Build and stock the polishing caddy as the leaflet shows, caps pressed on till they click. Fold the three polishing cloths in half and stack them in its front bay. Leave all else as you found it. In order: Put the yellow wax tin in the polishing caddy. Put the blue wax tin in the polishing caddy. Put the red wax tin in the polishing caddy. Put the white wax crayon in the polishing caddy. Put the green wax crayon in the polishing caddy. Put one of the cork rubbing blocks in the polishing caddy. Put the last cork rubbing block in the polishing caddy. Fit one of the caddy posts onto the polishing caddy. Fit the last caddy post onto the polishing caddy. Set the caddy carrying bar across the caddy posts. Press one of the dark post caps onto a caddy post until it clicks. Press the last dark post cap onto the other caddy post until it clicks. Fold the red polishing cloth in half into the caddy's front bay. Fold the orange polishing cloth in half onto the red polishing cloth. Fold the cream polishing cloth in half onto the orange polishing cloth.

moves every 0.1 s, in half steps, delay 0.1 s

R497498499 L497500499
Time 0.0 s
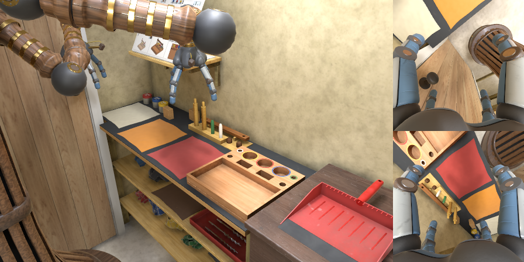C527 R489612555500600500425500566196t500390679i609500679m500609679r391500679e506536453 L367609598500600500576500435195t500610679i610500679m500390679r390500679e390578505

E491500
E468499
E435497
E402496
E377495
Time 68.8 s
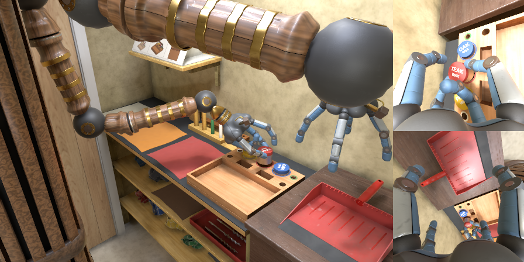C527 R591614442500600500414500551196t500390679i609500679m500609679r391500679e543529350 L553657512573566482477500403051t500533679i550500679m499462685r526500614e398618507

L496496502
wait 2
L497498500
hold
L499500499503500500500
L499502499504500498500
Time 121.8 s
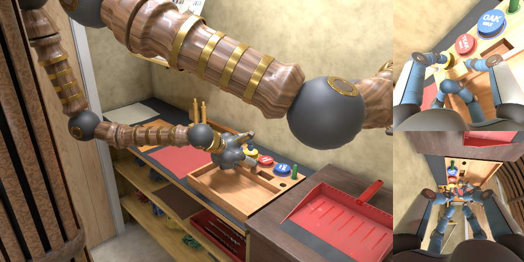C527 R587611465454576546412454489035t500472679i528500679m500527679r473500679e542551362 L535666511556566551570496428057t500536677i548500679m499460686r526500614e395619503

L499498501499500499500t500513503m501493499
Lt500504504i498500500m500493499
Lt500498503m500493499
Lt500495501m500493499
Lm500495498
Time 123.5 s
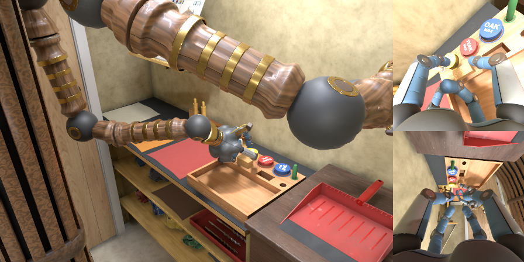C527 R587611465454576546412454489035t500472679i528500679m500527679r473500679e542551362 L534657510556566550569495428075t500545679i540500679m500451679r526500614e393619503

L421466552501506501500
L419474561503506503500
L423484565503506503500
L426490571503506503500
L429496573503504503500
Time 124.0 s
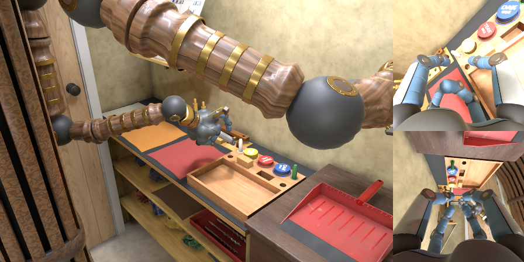C527 R587611465454576546412454489035t500472679i528500679m500527679r473500679e542551362 L515648524558567547565497424075t500545679i540500679m500451679r526500614e371621499

L432500576501504501500
L434502577503504500500
L435500579503504500500
L435502579501504499500
L436504577501504499500
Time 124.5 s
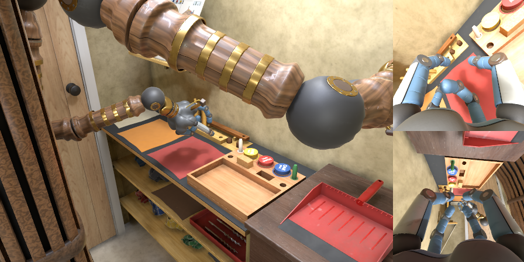C527 R587611465454576546412454489035t500472679i528500679m500527679r473500679e542551362 L497648545559567545561500420075t500545679i540500679m500451679r526500614e353618494

L436504580501504499500e459490497
L436502580501506499500
L436504580501506499500
L436506580500504497500
L438506579500504497500
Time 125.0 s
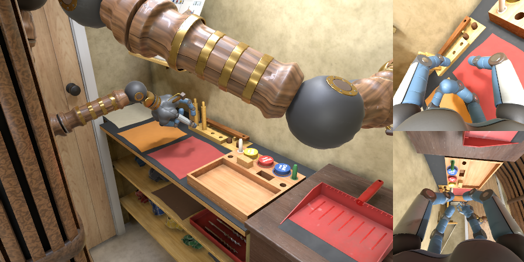C527 R587611465454576546412454489035t500472679i528500679m500527679r473500679e542551362 L480649566562566542556499417075t500545679i540500679m500451679r526500614e342615492

L439504580501504499500e479494513
L438504582501504499500e482496519
L438508582501504499500e485498519
L442510583503504497500
L449508587503506497500
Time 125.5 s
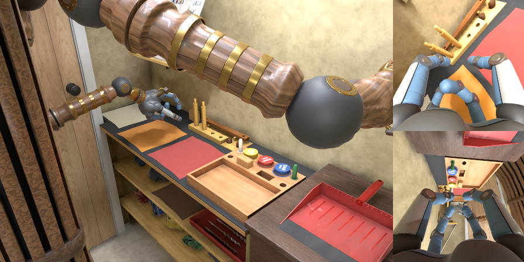C527 R587611465454576546412454489035t500472679i528500679m500527679r473500679e542551362 L464651588565565539552499415075t500545679i540500679m500451679r526500614e336613496

L457510591503506497500
L464512592500504497500
L474514593500504497500e550516538
L484516594503504497500
L508518589
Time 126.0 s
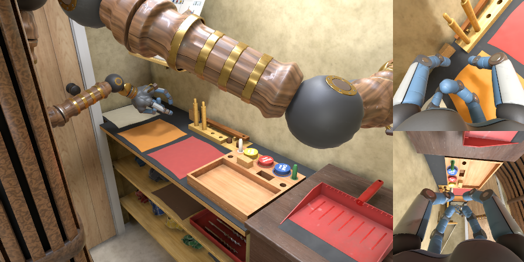C527 R587611465455576546412454489035t500472679i528500679m500527679r473500679e542551362 L453654613570562536547498412075t500545679i540500679m500451679r526500614e343616504

L531520581503500500500
L549518562501500501500
L555514546
L551508534
L543506524
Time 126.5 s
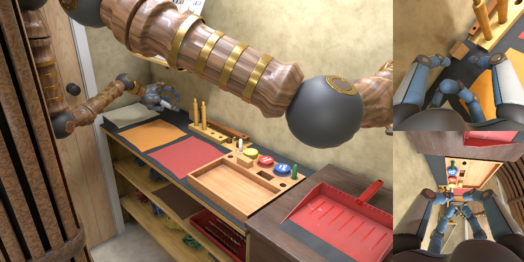C527 R587611465455576546412454489035t500472679i528500679m500527679r473500679e542551362 L463659633571561535545498411075t500545679i540500679m500451679r526500614e372620512

L530504514
L519502509
L509500505
hold
hold
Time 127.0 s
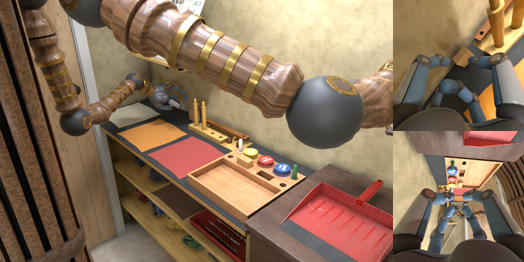C527 R587611465455576546412454489035t500472679i528500679m500527679r473500679e542551362 L471660637570561536546499411075t500545679i540500679m500451679r526500614e384620514

L497500500t500510500i492500500m500507500
Lt500517500m500507502
Lt500517500
Lt500511500m500507502
Lm500507501
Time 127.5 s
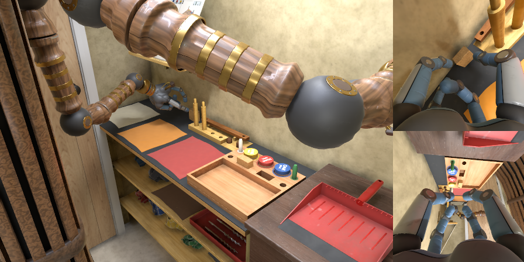C527 R587611465454576546412454489035t500472679i528500679m500527679r473500679e542551362 L471660637570561536546499411085t500561679i532500679m500457681r526500614e384620514

Lt500502500m500508500
Lm500510499
Lm500511498
Lm500510498
Lm500507498
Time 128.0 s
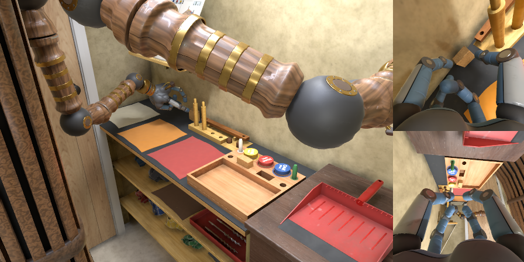C527 R587611465454576546412454489035t500472679i528500679m500527679r473500679e542551362 L471660637570561536546499411075t500564679i532500679m500470680r526500614e384620514

hold
hold
L507506504
L516514509
L520518513
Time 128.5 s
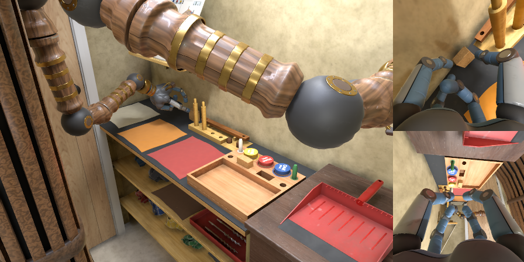C527 R587611465455576546412454489035t500472679i528500679m500527679r473500679e542551362 L472661638571561536546499411070t500564679i532500679m500475679r526500614e385620515

L519520512
L520518511
L519518509
L519518509
L517518511
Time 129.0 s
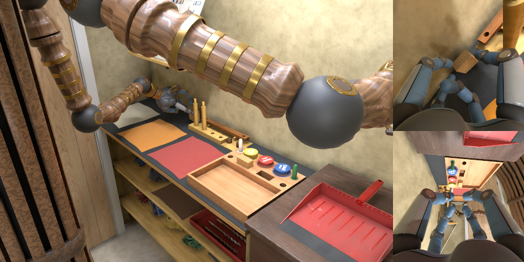C527 R587611465454576546412454489035t500472679i528500679m500527679r473500679e542551362 L478667641570561536546499411070t500564679i532500679m500475679r526500614e393618517

L510508507
L501502501
hold
hold
L503500503
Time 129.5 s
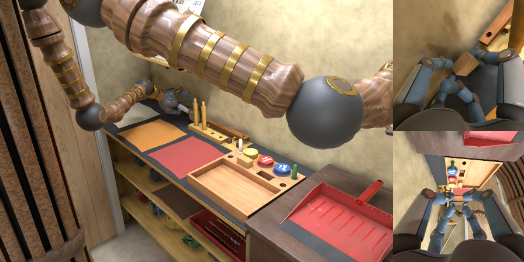C527 R587611465454576546412454489035t500472679i528500679m500527679r473500679e542551362 L481669642570561536546499411070t500564679i532500679m500475679r526500614e397618518

L509500505e527494506
L510502507
L509502505
hold
hold
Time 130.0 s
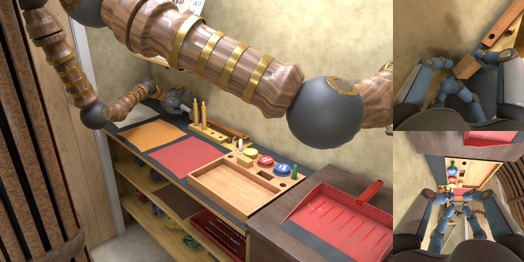C527 R587611465454576546412454489035t500472679i528500679m500527679r473500679e542551362 L483669643570561536546499411070t500564679i532500679m500475679r526500614e400617519

hold
hold
Lt500490500m500507500
hold
Lm500507500
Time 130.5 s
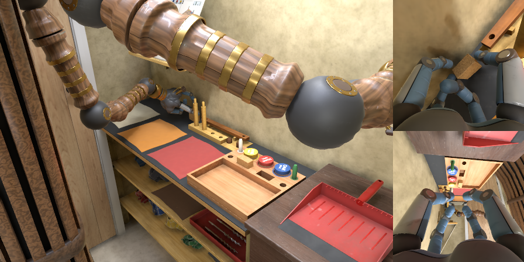C527 R587611465454576546412454489035t500472679i528500679m500527679r473500679e542551362 L483669643570561536546499411063t500560679i532500679m500477679r526500614e401617519

Lm500507500
Lt500495498
Lt500492497m499507499
Lt500490496m498509497
Lt500488496
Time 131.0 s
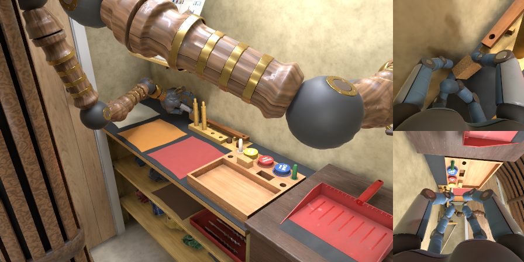C527 R587611465454576546412454489035t500472679i528500679m500527679r473500679e542551362 L483669643570561536546499411056t500555678i532500679m501480682r526500614e401617519

Lm498511496
Lt500489498
hold
hold
L493490499
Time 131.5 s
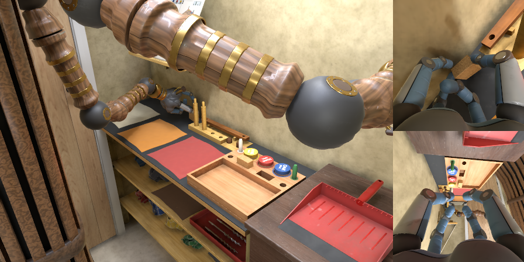C527 R587611465454576546412454489035t500472679i528500679m500527679r473500679e542551362 L483669643570561536546499411055t500552678i532500679m501478683r526500614e400617519

L484476496
L467468491
L446470485
L427474479
L420476469
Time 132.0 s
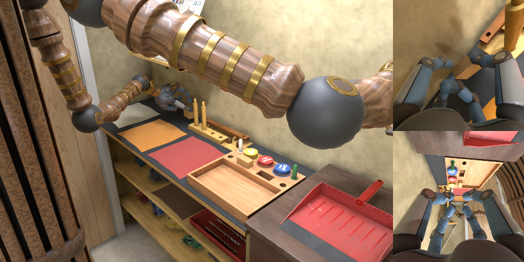C527 R587611465454576546412454489035t500472679i528500679m500527679r473500679e542551362 L474662641570562536546499411055t500551678i532500679m499477684r526500614e393618517

L423476456
L431476444
L445476433
L455478425
L464478418
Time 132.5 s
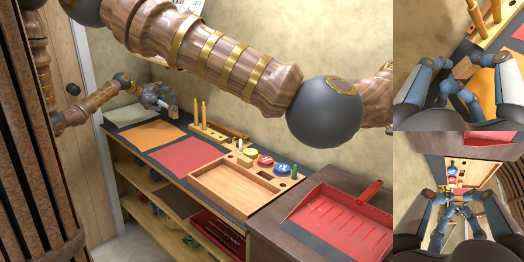C527 R587611465454576546412454489035t500472679i528500679m500527679r473500679e542551362 L457656626570562536546500411055t500551678i532500679m499477684r526500614e361620510

L474478413
L491480410500498497500
L508482409501494496500
L521486410503490497500
L531488411503486497500
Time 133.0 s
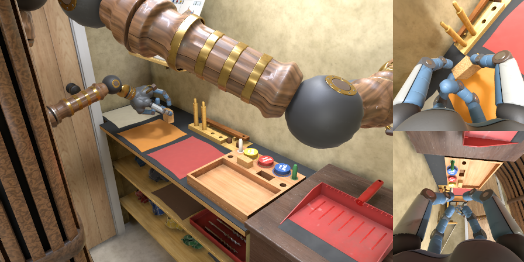C527 R587611465454576546412454489035t500472679i528500679m500527679r473500679e542551362 L454650602569560540550500413055t500551678i532500679m499477684r526500614e335613499

L538490412504484496500
L539490414504484496500
L544490418504488496500
L548492419503490497500
L552494423503494497500e524502468
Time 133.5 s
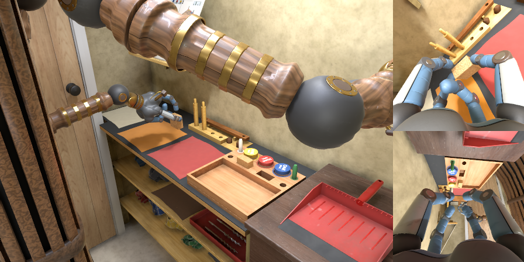C527 R587611465454576546412454489035t500472679i528500679m500527679r473500679e542551362 L465648578565557551562501421055t500551678i532500679m499477684r526500614e335611483

L555494426501498499500e525504482
L557494427e528506488
L557494427e531508490
L557494427e531508496
L558494429e533510500
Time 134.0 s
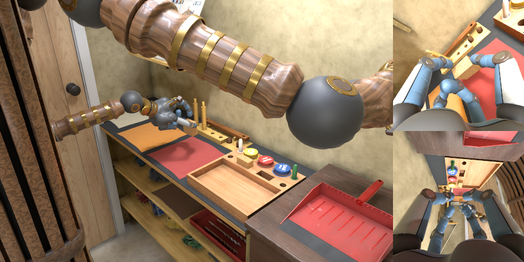C527 R587611465454576546412454489035t500472679i528500679m500527679r473500679e542551362 L482646558564556553563502423055t500551678i532500679m499477684r526500614e342612476

L558496429e536510506
L557496427e537512510
L558494429e540514516
L558496429
L558496429
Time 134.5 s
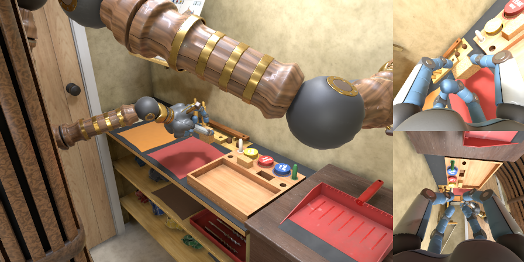C527 R587611465454576546412454489035t500472679i528500679m500527679r473500679e542551362 L498645538564556554564502423055t500551678i532500679m499477684r526500614e351615477

L558496429
L558496429
L558496429
L558496429
L558498429
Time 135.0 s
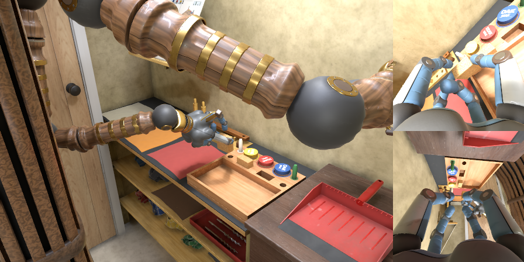C527 R587611465455576546412454489035t500472679i528500679m500527679r473500679e542551362 L515644518564555554564502423055t500551678i532500679m499477684r526500614e365619485

L561500431
L563502438
L567506448
L570512454
L569518461
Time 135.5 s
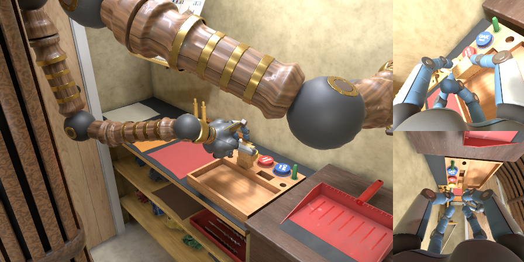C527 R587611465455576546412454489035t500472679i528500679m500527679r473500679e542551362 L534646501564555554564502423055t500551678i532500679m499477684r526500614e391620504

L561522467
L544526476
L526532486
L512530492
L503522497
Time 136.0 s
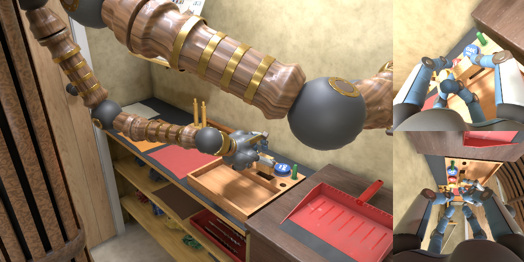C527 R587611465454576546412454489035t500472679i528500679m500527679r473500679e542551362 L547654494564555554564502423055t500551678i532500679m499477684r526500614e413614512

L500512500
hold
hold
hold
hold
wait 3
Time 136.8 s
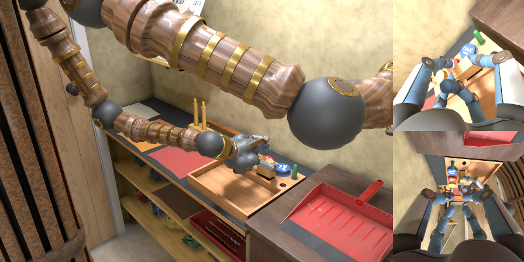C527 R587611465454576546412454489035t500472679i528500679m500527679r473500679e542551362 L548656494564556553563501422055t500551678i532500679m499477684r526500614e414614512

L497498500501500501500
L499498499505500510500
L500498497508500515500
L501502499508498512500
L500504497506500505500
L499504499
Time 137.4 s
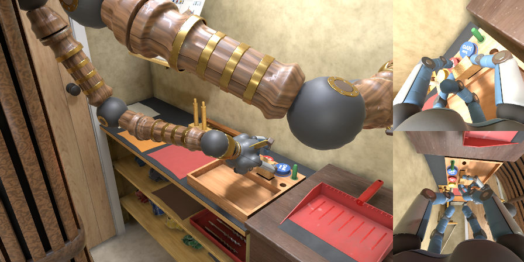C527 R587611465454576546412454489035t500472679i528500679m500527679r473500679e542551362 L548656494559558556563510423055t500551678i532500679m499477684r526500614e419611512

L496502499500500500500
hold
hold
hold
L500498500
hold
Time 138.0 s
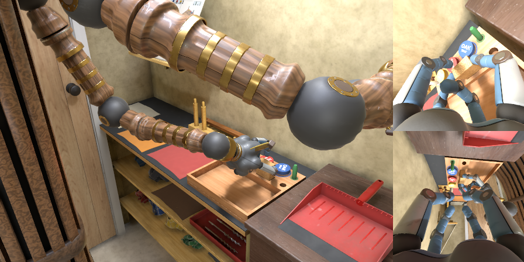C527 R587611465454576546412454489035t500472679i528500679m500527679r473500679e542551362 L548657493559558557563512423055t500551678i532500679m499477684r526500614e420611512

L499500501499500499500
hold
L496500502499502499500
L497502500497502497500
L496504502
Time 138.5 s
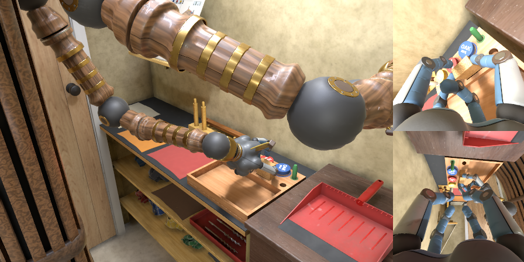C527 R587611465454576546412454489035t500472679i528500679m500527679r473500679e542551362 L548658493559558556563511423055t500551678i532500679m499477684r526500614e419611512

L494504503499500499500
L496504502497500497500
L496506502
L496508502499500499500
L496508502
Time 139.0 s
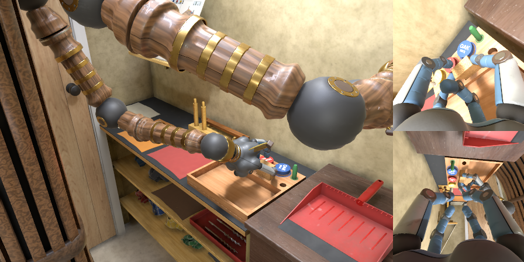C527 R587611465454576546412454489035t500472679i528500679m500527679r473500679e542551362 L548660494560558554563508422055t500551678i532500679m499477684r526500614e417612512

L496508502
L497510500
L497510500
L497510500
L497508500
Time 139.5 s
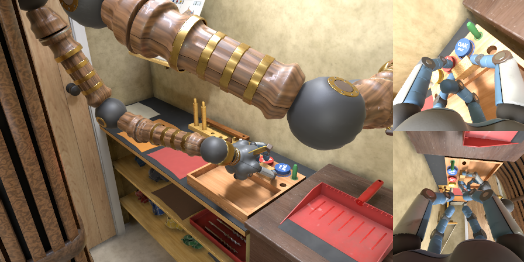C527 R587611465454576546412454489035t500472679i528500679m500527679r473500679e542551362 L548663494560558554563507422055t500551678i532500679m499477684r526500614e417612511

L497504500
L497502500
L497500500
hold
hold
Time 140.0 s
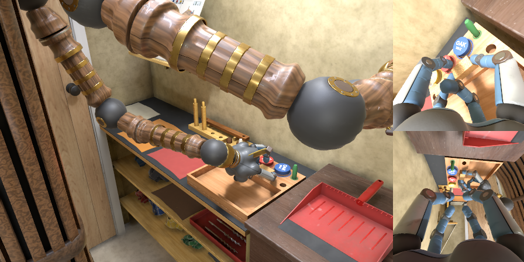C527 R587611465454576546412454489035t500472679i528500679m500527679r473500679e542551362 L548664494561558554563507422055t500551678i532500679m499477684r526500614e417612511

Lt500505501m501493500
Lt500508502m502493500
Lt500510503m503493500
Lt500505502m502493500
Lt500498500m500493500
Lt500495499m499493500
